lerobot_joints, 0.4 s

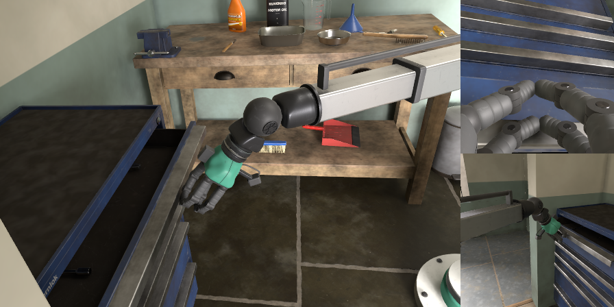R joints -75 211 211 -13 -51 -69, 370 1008 50, 34 56 -76, -85 52 0, 0, tips 18 -8 146, 18 5 146, -18 8 146, -18 -5 146. Torso joints 758. Camera -188 1266 559, 70 -46 -54, -59 -80 -8
{"j1.pos": -74.8, "j2.pos": 211.3, "j3.pos": 211.3, "j4.pos": -13.4, "j5.pos": -51.2, "j6.pos": -69.1, "grip.pos": 0, "thumb_x.pos": 18.4, "thumb_y.pos": -8.1, "thumb_z.pos": 146.1, "index_x.pos": 18.4, "index_y.pos": 4.9, "index_z.pos": 146.2, "middle_x.pos": -18.4, "middle_y.pos": 7.9, "middle_z.pos": 146.0, "ring_x.pos": -18.4, "ring_y.pos": -4.7, "ring_z.pos": 145.5, "t1.pos": 758.1}

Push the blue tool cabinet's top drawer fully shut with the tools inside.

{"j1.pos": -72.9, "j2.pos": 239.2, "j3.pos": 239.3, "j4.pos": -11.9, "j5.pos": -50.9, "j6.pos": -71.5, "grip.pos": 0, "thumb_x.pos": 18.4, "thumb_y.pos": -5.4, "thumb_z.pos": 145.0, "index_x.pos": 18.4, "index_y.pos": 0.6, "index_z.pos": 144.8, "middle_x.pos": -18.4, "middle_y.pos": 3.4, "middle_z.pos": 144.3, "ring_x.pos": -18.4, "ring_y.pos": -1.8, "ring_z.pos": 144.6, "t1.pos": 759.2}
